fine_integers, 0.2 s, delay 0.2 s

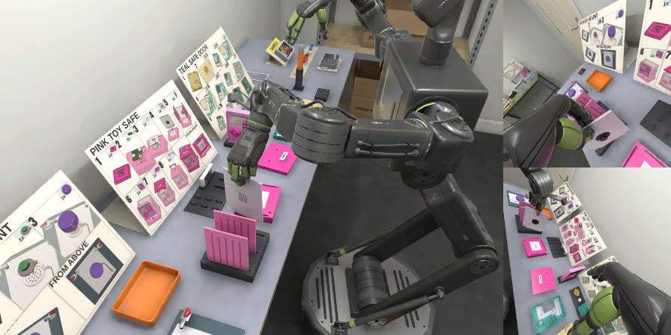R 301 -306 383, 1 1 -100, 92 39 1, 96, tips 15 -12 123, 21 106 124, 4 106 125, -13 107 122, -28 104 102. L 478 166 199, 0 2 -100, -52 -85 -1, 0, tips 15 -40 124, 23 -54 125, 6 -54 125, -10 -40 58, -21 -40 53. Base. Camera 396 938 880, 5 -77 -64, -100 -7 -1
30102,-30615,38286,17356,26175,125,9600,1495,-1205,12306,2109,10567,12423,397,10634,12532,-1253,10670,12162,-2814,10437,10222,47783,16555,19870,-30100,8417,71,0,1483,-3992,12383,2349,-5406,12548,586,-5432,12464,-966,-4023,5804,-2139,-4008,5267,0,0,0

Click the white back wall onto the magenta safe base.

30089,-30630,38265,17355,26178,118,9600,1492,-1200,12307,2112,10562,12425,393,10631,12533,-1256,10666,12164,-2816,10434,10224,48365,10837,21115,-26229,16842,-81,0,1585,-5289,11884,2225,-4615,12249,545,-4916,12242,-963,-4170,5650,-2125,-4068,5171,2,-12,-1
